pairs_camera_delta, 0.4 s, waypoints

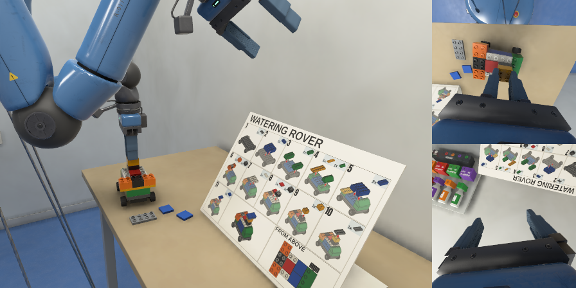R 93 -184 535, 78 51 37, -51 16 85, 94. L -243 28 902, -2 95 32, -39 -30 87, 25. Base. Camera 449, 3 -95 -32

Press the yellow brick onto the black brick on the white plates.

R: position x=+1 y=-1 z=+1 | L: position x=-1 y=-1 z=+0 grip=+15 | base forward=+0 left=+0 turn_left=+0.0
